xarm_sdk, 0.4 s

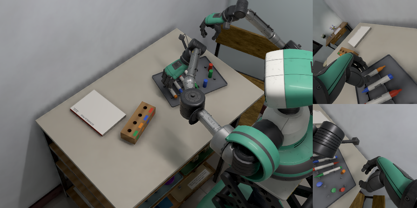R 575 -235 217, 1 1 -100, 96 26 2, 27, tips 15 26 124, 24 68 126, 6 68 125, -10 40 66, -22 39 60. L 596 -9 69, 3 0 -100, -33 -94 -1, 20, tips 15 -29 124, 21 -64 125, 4 -65 125, -12 -65 122, -27 -67 109. Base. Camera -145 918 1486, 39 -44 -80, -72 -69 3
right.set_servo_cartesian([575.2, -235.0, 216.5, 179.0, -0.5, 105.2])
right.set_gripper_position(242)
right.move_thumb(15.1, 25.6, 124.3)
right.move_index(23.7, 68.1, 125.5)
right.move_middle(6.0, 67.7, 125.3)
right.move_ring(-9.9, 40.2, 66.1)
right.move_little(-21.6, 39.1, 59.6)
left.set_servo_cartesian([596.1, -9.1, 69.1, -179.5, -1.6, -19.5])
left.set_gripper_position(179)
left.move_thumb(15.1, -29.2, 124.0)
left.move_index(20.9, -64.3, 125.1)
left.move_middle(4.1, -64.5, 124.8)
left.move_ring(-12.4, -64.8, 121.6)
left.move_little(-27.3, -66.9, 109.3)
base.move(0.0, 0.0, 0.0)

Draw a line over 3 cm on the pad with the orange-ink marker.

right.set_servo_cartesian([575.2, -234.8, 216.4, 179.0, -0.6, 105.2])
right.set_gripper_position(247)
right.move_thumb(15.2, 25.5, 124.3)
right.move_index(23.9, 68.0, 124.7)
right.move_middle(5.9, 67.9, 125.4)
right.move_ring(-9.9, 40.3, 66.1)
right.move_little(-21.2, 39.1, 58.9)
left.set_servo_cartesian([596.3, -6.2, 50.3, -179.5, -1.6, -18.5])
left.set_gripper_position(181)
left.move_thumb(15.2, -29.0, 124.1)
left.move_index(20.9, -64.5, 125.1)
left.move_middle(4.1, -64.7, 124.9)
left.move_ring(-12.5, -64.5, 121.7)
left.move_little(-27.3, -67.3, 109.4)
base.move(-0.1, -0.1, 0.0)
